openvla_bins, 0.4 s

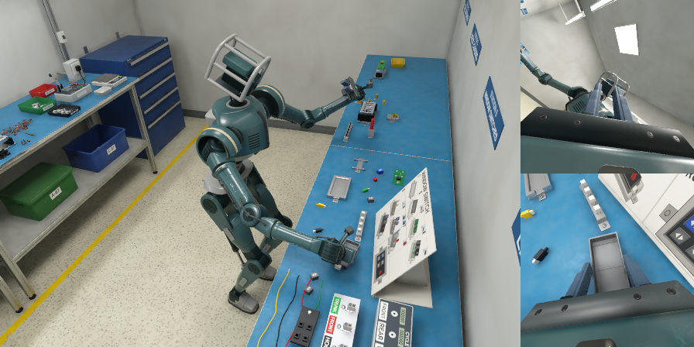R 320 291 1395, 46 19 87, 82 29 -49, 57. L 401 -420 1782, -54 0 -84, -32 -92 20, 21. Base. Camera 1101, -6 -81 -59

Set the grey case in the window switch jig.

126 112 118 128 128 128 107 152 181 118 169 100 96 49 128 128 128
